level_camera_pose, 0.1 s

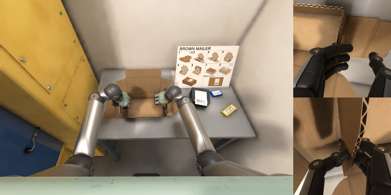R 98 753 512, -20 89 40, -98 -17 -11, 0, tips 0 6 135, 23 26 147, 0 18 145, -23 24 147. L -134 709 449, 11 95 29, -99 11 0, 43, tips 0 69 145, 23 10 132, 0 8 133, -23 8 133. Base. Head 0 54. Camera 1643, 0 81 58, 100 0 0
R524688378480589540402483489000t500500500i500500500m500500500r500500500 L467677362511595529401511500043t500500500i500500500m500500500r500500500 B500500500 E500500

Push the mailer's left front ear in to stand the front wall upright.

R524690378481590539402484489000t500508495i500498500m500480491 L466680365506599515400506498043i500496504 E499500
